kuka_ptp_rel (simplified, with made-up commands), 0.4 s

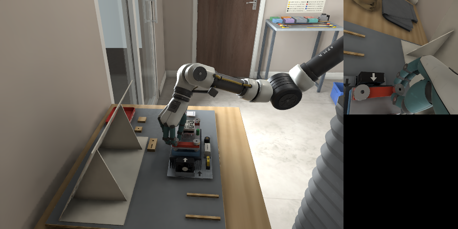R joints 33 15 78 39 -84 -43, 573 -272 952, 0 -1 -100, 74 67 -1, 15, tips 17 31 124, 24 61 125, 7 62 125, -9 41 57, -21 40 52. Torso joints 454. Base. Camera 703 396 1466, -15 -84 -52, -98 19 -2

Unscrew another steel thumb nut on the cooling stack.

PTP_REL {A1 0.19, A2 0.25, A3 -0.36, A4 0.96, A5 -0.09, A6 -0.85}
GRIP(0.6)
SET_thumb({thumb_x -1.3, thumb_y -0.4, thumb_z 0.9})
SET_ring({ring_x -0.9, ring_y 0.7, ring_z -0.5})
